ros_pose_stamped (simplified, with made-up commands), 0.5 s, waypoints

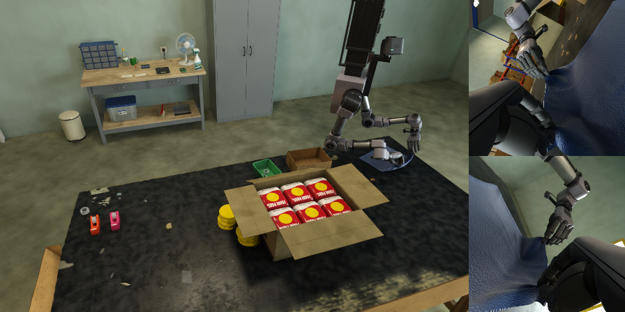R 421 -107 86, 57 16 -81, 28 88 38, 0, tips 16 50 120, 22 60 127, 5 60 127, -11 49 122, -29 51 110. L 513 103 88, 36 -39 -85, 35 90 -27, 0, tips 16 -48 120, 22 -60 127, 5 -58 126, -11 -50 122, -29 -52 110. Base. Camera 142 -2077 1340, -35 73 -59, 90 44 0
right_pose: {position: {x: 0.4205, y: -0.1071, z: 0.0863}, orientation: {x: 0.196, y: 0.930, z: 0.145, w: 0.275}}
right_gripper: {position: 0.0000}
right_thumb: {thumb_x: 0.0160, thumb_y: 0.0495, thumb_z: 0.1197}
right_index: {index_x: 0.0215, index_y: 0.0596, index_z: 0.1266}
right_middle: {middle_x: 0.0050, middle_y: 0.0596, middle_z: 0.1267}
right_ring: {ring_x: -0.0109, ring_y: 0.0493, ring_z: 0.1220}
right_little: {little_x: -0.0288, little_y: 0.0506, little_z: 0.1096}
left_pose: {position: {x: 0.5130, y: 0.1031, z: 0.0876}, orientation: {x: 0.145, y: 0.950, z: -0.174, w: 0.217}}
left_gripper: {position: 0.0000}
left_thumb: {thumb_x: 0.0161, thumb_y: -0.0477, thumb_z: 0.1204}
left_index: {index_x: 0.0216, index_y: -0.0602, index_z: 0.1267}
left_middle: {middle_x: 0.0050, middle_y: -0.0582, middle_z: 0.1260}
left_ring: {ring_x: -0.0110, ring_y: -0.0498, ring_z: 0.1219}
left_little: {little_x: -0.0290, little_y: -0.0516, little_z: 0.1096}
base: {forward: 0.0000, left: 0.0000, turn_left: 0.000}

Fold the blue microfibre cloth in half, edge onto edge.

right_pose: {position: {x: 0.4188, y: -0.1059, z: 0.0855}, orientation: {x: 0.196, y: 0.930, z: 0.145, w: 0.275}}
right_thumb: {thumb_x: 0.0201, thumb_y: 0.0766, thumb_z: 0.1026}
right_index: {index_x: 0.0195, index_y: 0.0328, index_z: 0.1135}
right_middle: {middle_x: 0.0050, middle_y: 0.0447, middle_z: 0.1191}
right_ring: {ring_x: -0.0111, ring_y: 0.0501, ring_z: 0.1220}
right_little: {little_x: -0.0290, little_y: 0.0505, little_z: 0.1096}
left_pose: {position: {x: 0.5109, y: 0.1045, z: 0.0872}, orientation: {x: 0.145, y: 0.950, z: -0.174, w: 0.217}}
left_thumb: {thumb_x: 0.0202, thumb_y: -0.0761, thumb_z: 0.1031}
left_index: {index_x: 0.0196, index_y: -0.0326, index_z: 0.1144}
left_middle: {middle_x: 0.0050, middle_y: -0.0450, middle_z: 0.1195}
left_ring: {ring_x: -0.0111, ring_y: -0.0503, ring_z: 0.1219}
left_little: {little_x: -0.0294, little_y: -0.0523, little_z: 0.1096}
base: {forward: -0.0718, left: 0.0733, turn_left: -0.066}
